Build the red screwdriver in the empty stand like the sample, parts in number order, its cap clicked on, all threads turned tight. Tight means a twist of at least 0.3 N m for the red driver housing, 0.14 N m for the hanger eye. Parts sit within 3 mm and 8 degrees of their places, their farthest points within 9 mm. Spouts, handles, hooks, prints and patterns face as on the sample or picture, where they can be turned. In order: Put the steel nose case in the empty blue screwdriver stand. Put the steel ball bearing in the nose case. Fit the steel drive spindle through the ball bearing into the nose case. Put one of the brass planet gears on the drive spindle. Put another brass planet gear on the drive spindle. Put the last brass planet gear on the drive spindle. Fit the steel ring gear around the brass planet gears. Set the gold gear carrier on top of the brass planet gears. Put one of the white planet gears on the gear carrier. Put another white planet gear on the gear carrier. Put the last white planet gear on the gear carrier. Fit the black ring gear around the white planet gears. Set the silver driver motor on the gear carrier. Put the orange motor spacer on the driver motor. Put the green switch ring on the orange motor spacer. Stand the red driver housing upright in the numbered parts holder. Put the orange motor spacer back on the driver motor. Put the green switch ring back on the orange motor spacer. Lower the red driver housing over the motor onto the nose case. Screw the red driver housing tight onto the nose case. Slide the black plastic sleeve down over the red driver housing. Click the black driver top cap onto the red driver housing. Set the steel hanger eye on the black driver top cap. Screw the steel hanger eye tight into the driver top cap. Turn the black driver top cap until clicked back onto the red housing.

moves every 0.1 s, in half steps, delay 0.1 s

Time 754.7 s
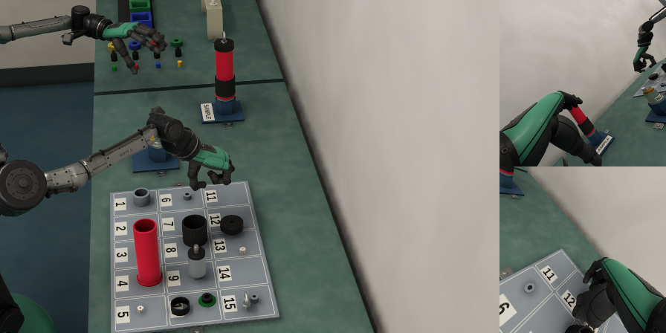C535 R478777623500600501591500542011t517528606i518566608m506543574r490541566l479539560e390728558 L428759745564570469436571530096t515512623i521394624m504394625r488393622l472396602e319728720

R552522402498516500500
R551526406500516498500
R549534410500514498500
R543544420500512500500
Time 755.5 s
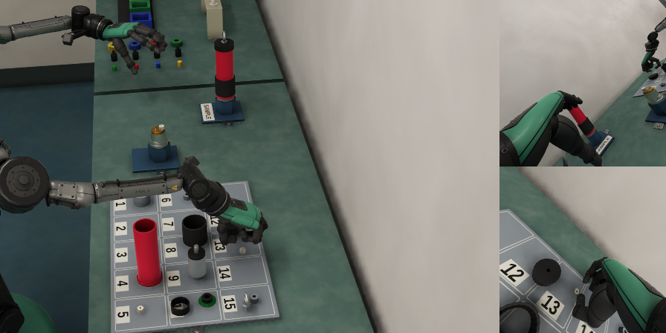C535 R493791594500600501596500528011t517528606i518566608m506543574r490541566l479539560e393724556 L428759745564571469436571530096t515512623i521394624m504394625r488393622l472396602e319728720

hold
hold
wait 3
R502512500
R504524500
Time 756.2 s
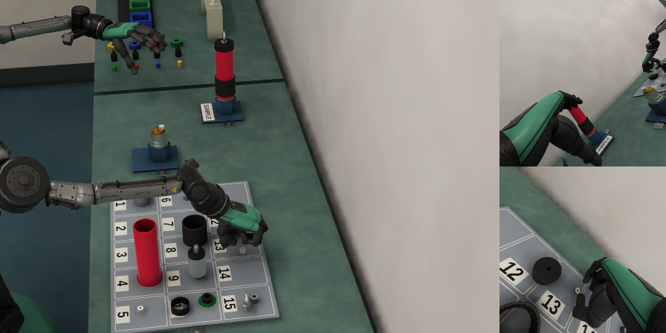C535 R493792593500600500596499528011t517528606i518566608m506543574r490541566l479539560e393725556 L428759745564571469436571530096t515512623i521394624m504394625r488393622l472396602e319728720

R502528500
R502522502
R500514500
hold
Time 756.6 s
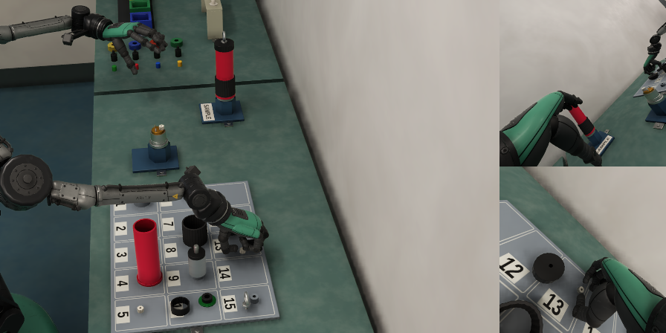C535 R494796594500600500596500528011t517528606i518566608m506543574r490541566l479539560e394725559 L428759745564571469436571530096t515512623i521394624m504394625r488393622l472396602e319728720

hold
hold
Rt500503500i500497500
Rt500505500i500494500
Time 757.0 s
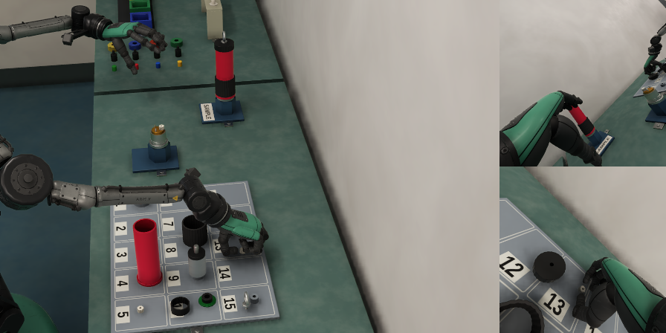C535 R494797593500600500596499528011t517528606i518566608m506543574r490541566l479539559e394725560 L428759745564571469436571530096t515512623i521394624m504394625r488393622l472396602e319728720

hold
Ri501494500
Ri501494500
Rt500501500i501494500
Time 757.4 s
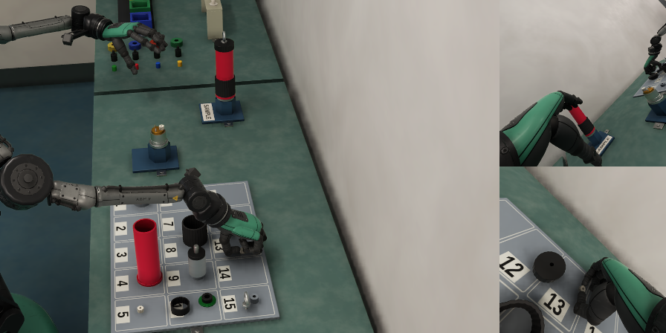C535 R494797593500600500596499528003t517533607i518559609m506543574r490541566l479539560e394725560 L428759745564571469436571530096t515512623i521394624m504394625r488393622l472396602e319728720

Rt500499500i500499499
Rt500501499i500498498m500500499r500500499l500500499
Ri500499498m500500497r500500497l500500497
Rt500503499i500497499
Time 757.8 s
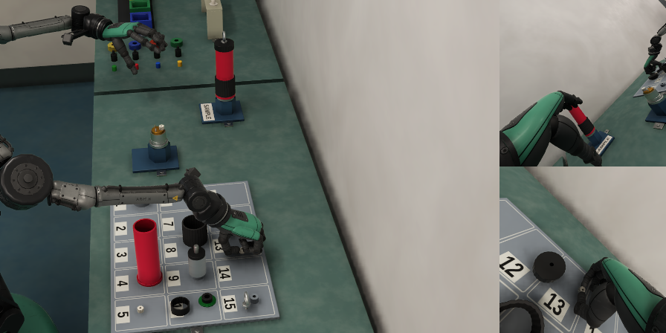C535 R494797593500600500596499528002t517533606i519557608m506543573r490541565l479539559e394725560 L428759745564571469436571530096t515512623i521394624m504394625r488393622l472396602e319728720

Rm500500497r500500497l500500498
Rm500500497l500501498
hold
R500496502r499501499
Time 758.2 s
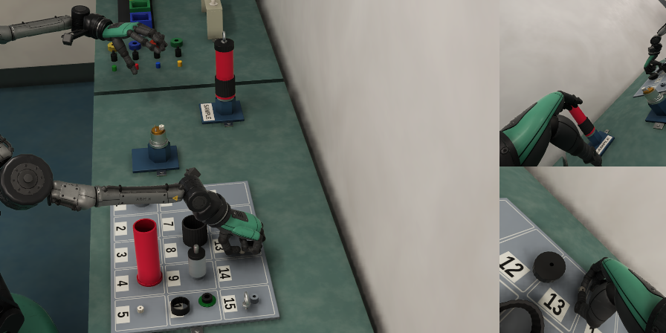C535 R494797593501600500596499528001t517534606i518556608m506543569r490541562l479540556e394725560 L428759745564570469436571530096t515512623i521394624m504394625r488393622l472396602e319728720

R498478504
R494456510498496502500
R481436533498488502500
R466430559500482500500
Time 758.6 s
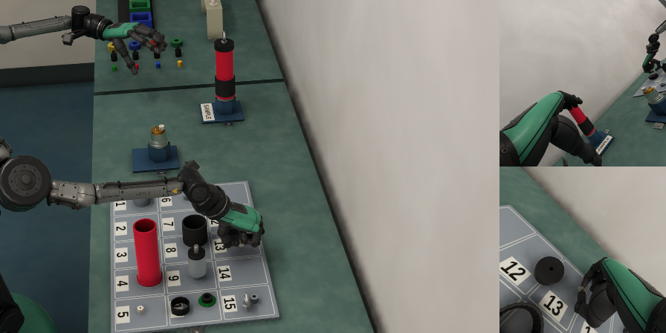C535 R493791595500600499596500530001t517534606i518556608m506543568r490541561l478540555e393725558 L428759745564571469436571530096t515512623i521394624m504394625r488393622l472396602e319728720

R451440580502476500500
R445452590502472500500
R442464596500468502500
R442472598500468502500
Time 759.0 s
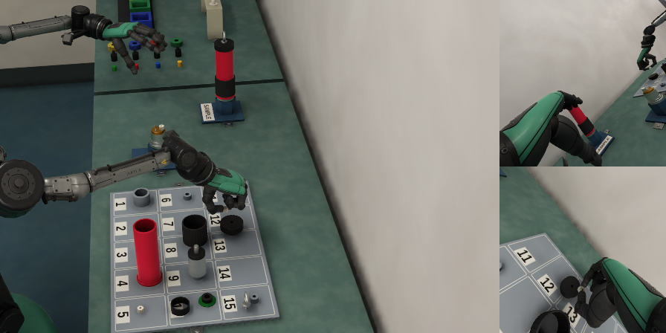C535 R483780611501600500589499546001t517534606i518556608m506543568r490541561l478540555e391725554 L428759745564570469436571530096t515512623i521394624m504394625r488393622l472396602e319728720

R442476600500468502500
R442478600502468500500
R442476598502468500500
R442476596502468502500
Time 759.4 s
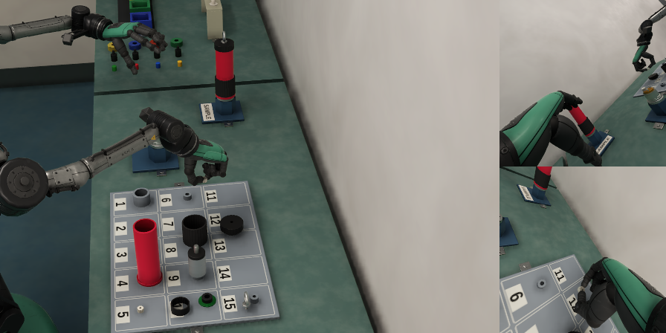C535 R472775632501600500576499565001t517534606i518557608m506543568r490541561l478540555e391726557 L428759745564571469436571530096t515512623i521394624m504394625r488393622l472396602e319728720

R442476598500468502500
R442478598500468502500
R442476598500470500500
R442478596502470500500
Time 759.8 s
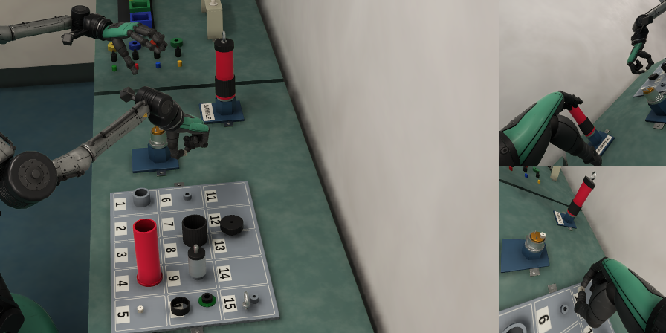C535 R459770652500600500560500580001t517534606i518557608m506543568r490541561l478540555e393728565 L428759745564571469436571530096t515512623i521394624m504394625r488393622l472396602e319728720

R442480598502468500500
R444484596502468500500
R445494594500470500500
R447508586500472502500
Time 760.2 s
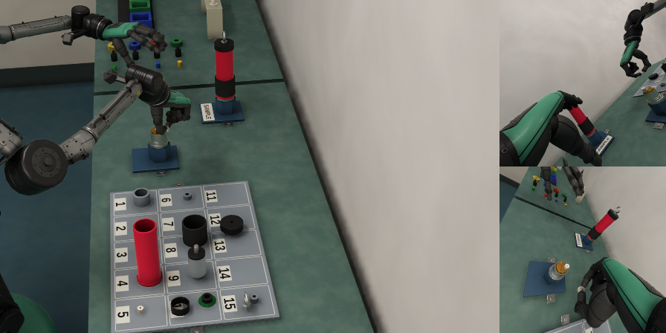C535 R448767672501600500541500591001t517534606i518557608m506543568r490541561l478540555e396728576 L428759745564571469436571530096t515512623i521394624m504394625r488393622l472396602e319728720

R462522561500482500500
R481530531502490500500
R494524508
hold
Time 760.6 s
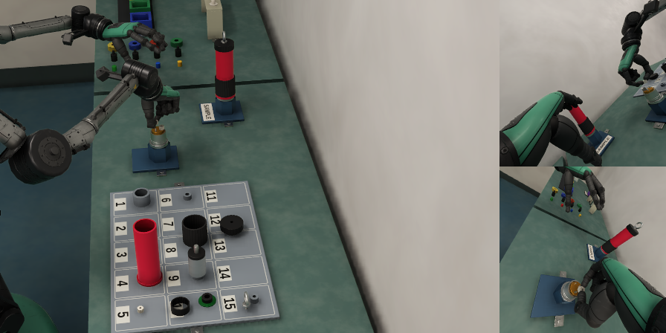C535 R441771683500600500529500596001t517534606i518557608m506543568r490541561l478540555e395729585 L428759745564571469436571530096t515512623i521394624m504394625r488393622l472396602e319728720

Rt501503499i501497499
hold
hold
Ri500497499
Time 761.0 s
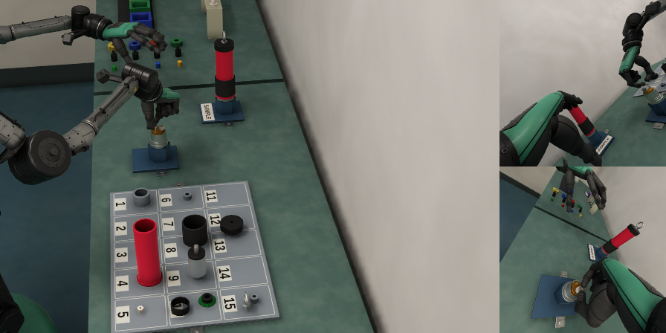C535 R441772683500600501529499596000t518534607i519556608m506543568r490541561l478540555e395729585 L428759745564571469436571530096t515512623i521394624m504394625r488393622l472396602e319728720

hold
hold
R500500500500496500500
R500500500500494500500
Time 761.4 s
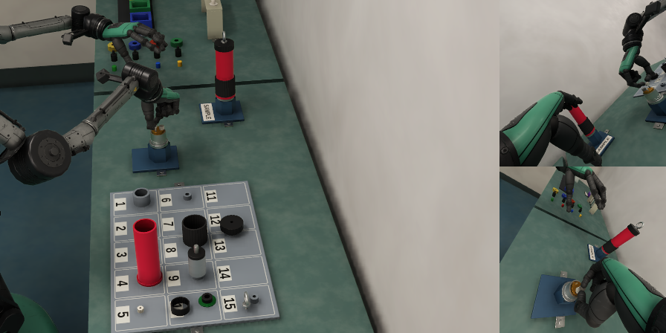C535 R441772683500600501529499596000t518534607i519555609m506543568r490541561l478540555e395729585 L428759745564571469436571530096t515512623i521394624m504394625r488393622l472396602e319728720

R500500500500492500500
R500498500500490500500
R502498500500490500500
R502498500500490500500
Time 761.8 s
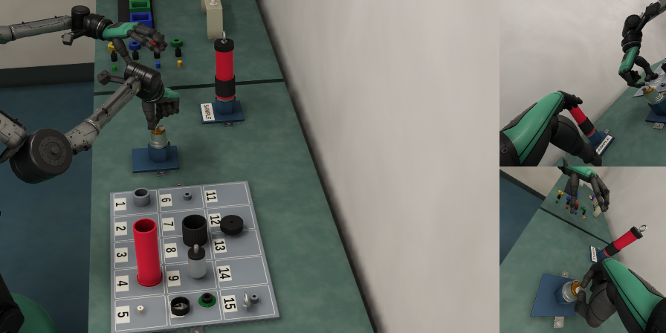C535 R441772683500600501523499597000t518534607i519555609m506543568r490541561l478540555e396729586 L428759745564570469436571530096t515512623i521394624m504394625r488393622l472396602e319728720

R500500500500490500500
R498500500500490500500
R500500500500490500500
R500500500500492500500
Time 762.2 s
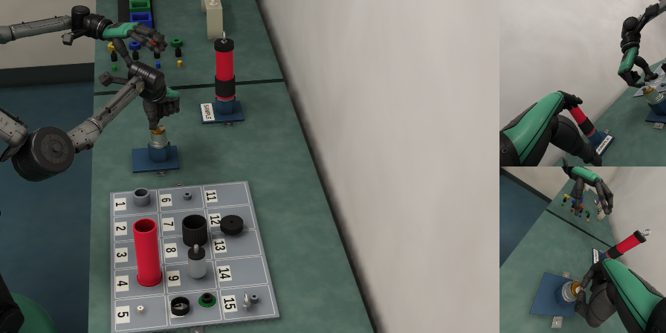C535 R441772683500600501516499599000t518534607i519555609m506543568r490541561l478540555e397728586 L428759745564571469436571530096t515512623i521394624m504394625r488393622l472396602e319728720

R500500500500492500500
R500498502500490500500
R500498502500490500500
R500498500500490500500
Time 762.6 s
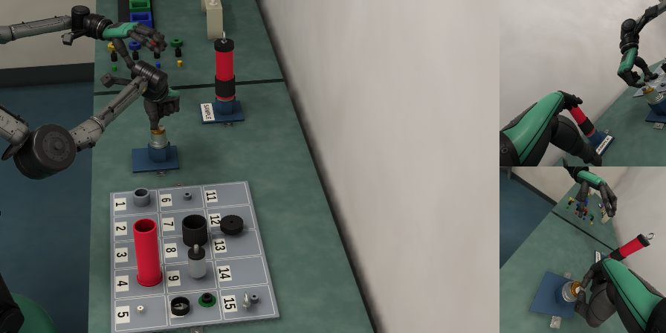C535 R442772683500600500510500600000t518534607i519555609m506543568r490541561l478540555e398727587 L428759745564571469436571530096t515512623i521394624m504394625r488393622l472396602e319728720

R500500498500490500500
R502500500500490500500
R500500500500492500500
R500498500500492500500
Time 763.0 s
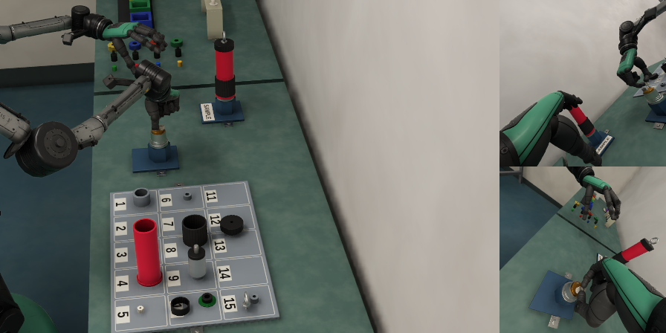C535 R442772683500600500503500600000t518534607i519555609m506543568r490541561l478540555e398726588 L428759745564571469436571530096t515512623i521394624m504394625r488393622l472396602e319728720

R500498500500490500500
R500498500500490500500
R500500500500490500500
R500500500500492500500
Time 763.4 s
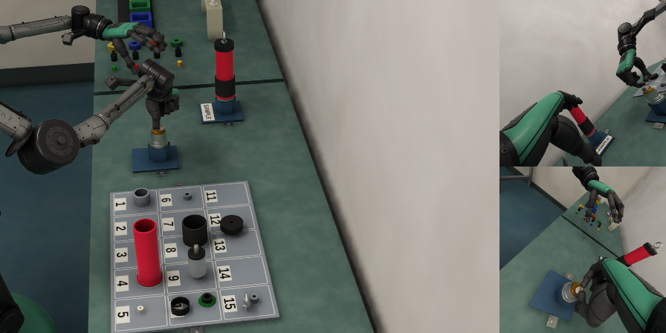C535 R442772683500600500496500600000t518534607i519555609m506543568r490541561l478540555e399725589 L428759745564571469436571530096t515512623i521394624m504394625r488393622l472396602e319728720

R500500500500492500500
R500498500500492500500
hold
hold
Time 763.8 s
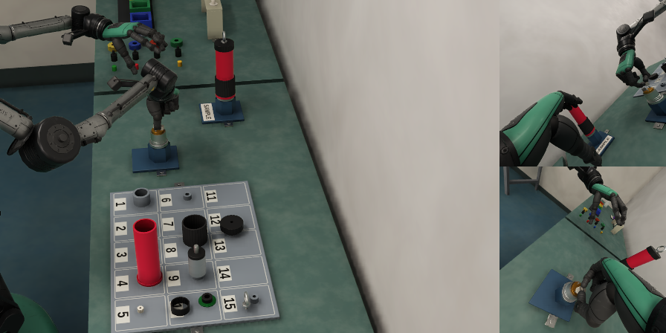C535 R442772683500600500490500600000t518534607i519555609m506543568r490541561l478540555e400725590 L428759745564571469436571530096t515512623i521394624m504394625r488393622l472396602e319728720

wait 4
R500500500
R498502502
R498506502
R500510500
R500508498
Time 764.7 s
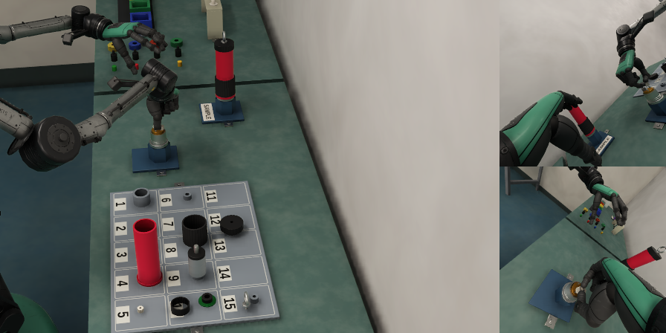C535 R442772684500600500490500600000t518534607i519555609m506543568r490541561l478540555e400725590 L428759745564571469436571530096t515512623i521394624m504394625r488393622l472396602e319728720

hold
hold
hold
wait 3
R500504500
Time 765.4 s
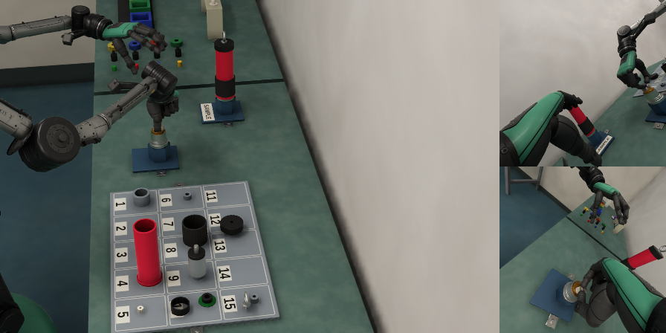C535 R442773683500600500490500600000t518534607i519555609m506543568r490541561l478540555e399725590 L428759745564571469436571530096t515512623i521394624m504394625r488393622l472396602e319728720

R500506500
hold
R500502500
hold
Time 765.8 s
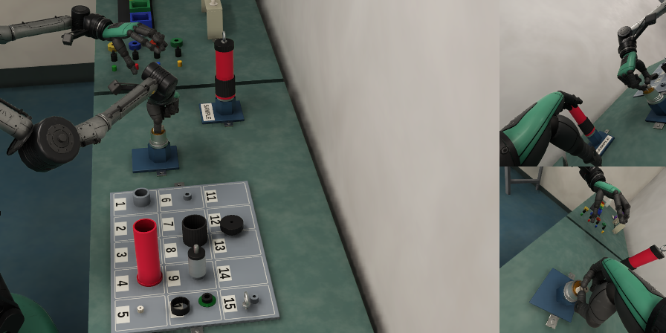C535 R442774683500600500490500600000t518534607i519555609m506543568r490541561l478540555e399725590 L428759745564571469436571530096t515512623i521394624m504394625r488393622l472396602e319728720

hold
Rt499502499
Rt500501500i500499500
Rt500499500i500501500
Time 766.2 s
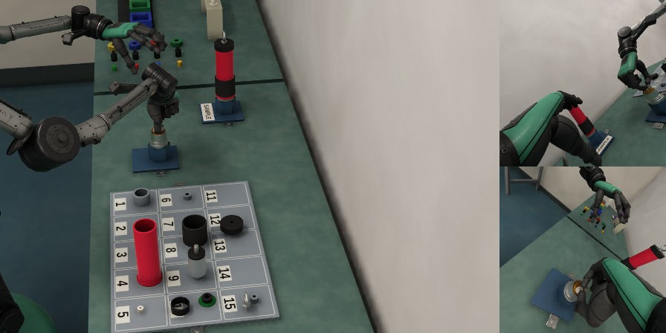C535 R442774683500600500490500600000t517534607i519555609m506543568r490541561l478540555e399725590 L428759745564571469436571530096t515512623i521394624m504394625r488393622l472396602e319728720

hold
Rt501498500i500503500
Rt500494501i499508499m500500502r500500502l500500502
Rt500497500m500500504
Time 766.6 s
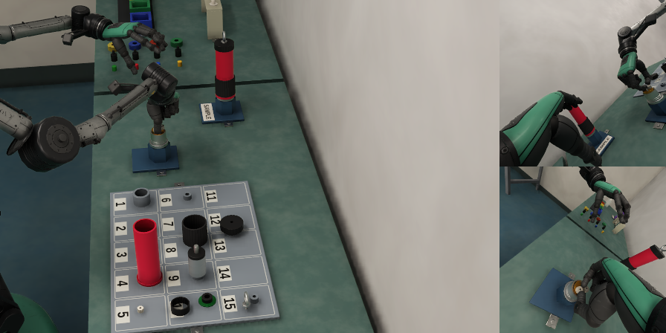C535 R442774683500600500490500600003t518533607i519558609m506543568r490541561l478540555e399725590 L428759745564570469436571530096t515512623i521394624m504394625r488393622l472396602e319728720

Rm500500505r500500502
Rm500500502r500500502l500500502
Rm500500502r500500502
hold
Ri500499500r500499501l501499501
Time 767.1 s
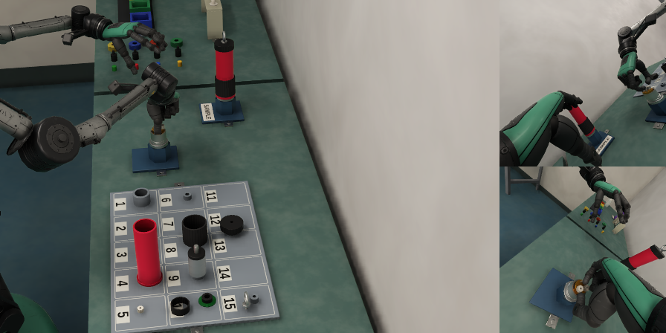C535 R442774683500600500490500600008t518530607i518564608m506543574r490541565l478540559e399725590 L428759745564570469436571530096t515512623i521394624m504394625r488393622l472396602e319728720

hold
R500496500t500498500i500502500r500499501
R500480496
R500460490500504500500
R501450460500514500500
R499452428500528500500
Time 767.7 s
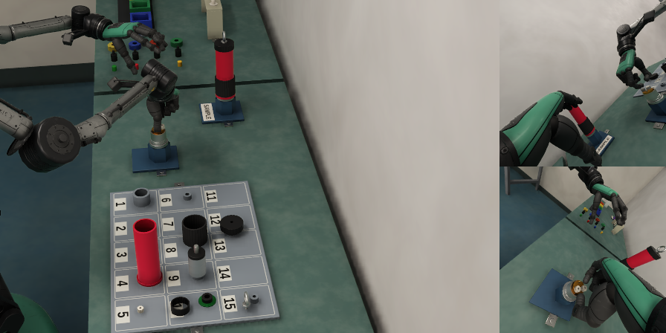C535 R442770683500600500491500600011t518528607i518566608m506543574r490540566l479539559e400725589 L428759745564570469436571530096t515512623i521394624m504394625r488393622l472396602e319728720

R498464404500536500500e488504394
R498476398500538502500
R500486398500538502500
R500490400498538502500
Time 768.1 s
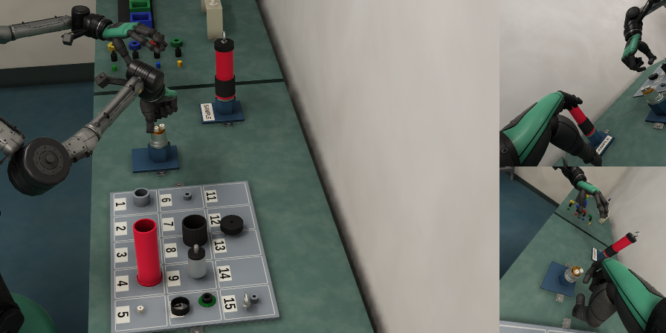C535 R442763665501600501514499599011t518528607i518566608m506543574r490540566l479539559e397725569 L428759745564570469436571530096t515512623i521394624m504394625r488393622l472396602e319728720

R500492402498538500500
R500492400498540500500
R500492398500540500500
R500490400500538502500
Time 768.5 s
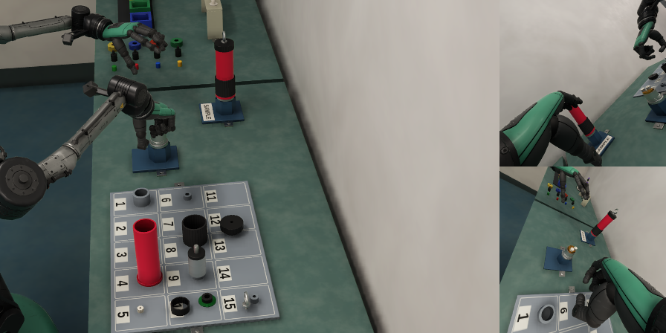C535 R442761645501600500541499591011t518528607i518566608m506543574r490540566l479539559e390723550 L428759745564570469436571530096t515512623i521394624m504394625r488393622l472396602e319728720

R500492400498538502500
R500492400498538500500e455458428
R500492400498538500500e450458434
R500492400498538500500e444464444
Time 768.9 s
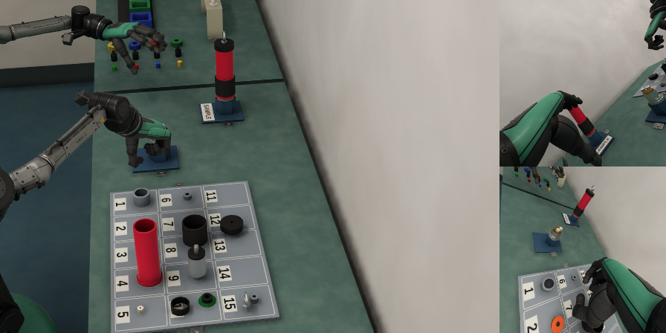C535 R442759624500600501564499577011t518528607i518566608m506543574r490540566l479539559e382714533 L428759745564570469436571530096t515512623i521394624m504394625r488393622l472396602e319728720

R500492400498538500500e436478454
R500492400498540500500
R500492400498540502500
R502492398498540502500
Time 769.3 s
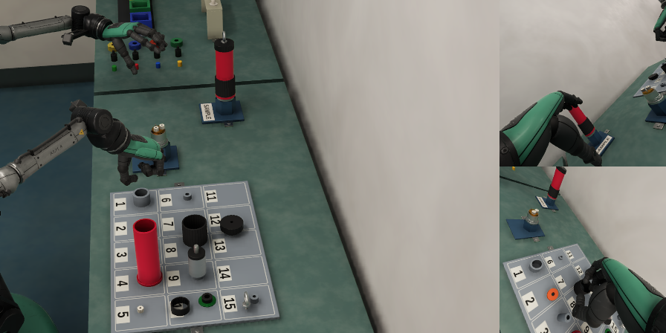C535 R442757604501600501583499557011t518528607i518566608m506543574r490540566l479539559e368710523 L428759745564570469436571530096t515512623i521394624m504394625r488393622l472396602e319729720

R502494396498540500500
R502494396498540500500
R502494398498540500500
R502498396498540502500
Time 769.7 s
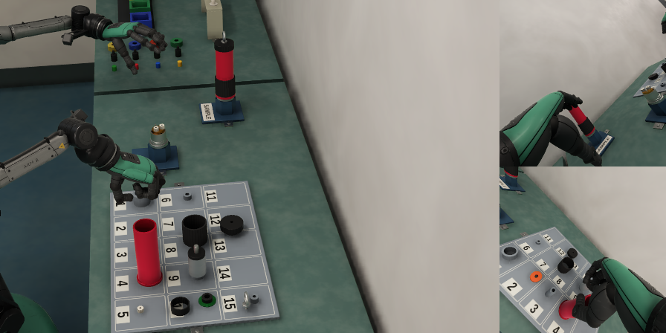C535 R442755583501600501595499531011t518528607i518566608m506543574r490540566l479539559e353712521 L428759745564570469436571530096t515512623i521394624m504394625r488393622l472396602e319728720

R500508396500540502500
R500522400498538500500e452508510
R501546412498534500500
R501568424498528500500
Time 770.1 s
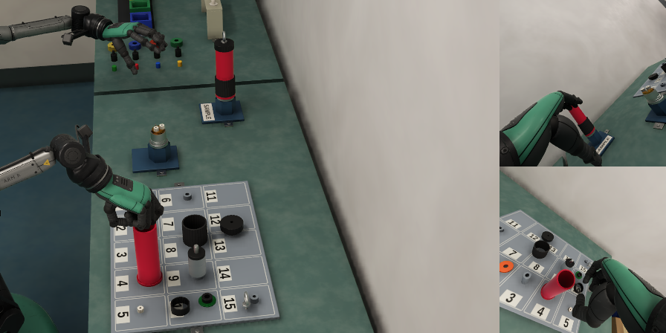C535 R442757562500600500600500504011t518528607i518566608m506543574r490540566l479539559e341715523 L428759745564570469436571530096t515512623i521394624m504394625r488393622l472396602e319728720

R500590446500520500500
R499598466500514500500
R499600484
R500598494e503524520
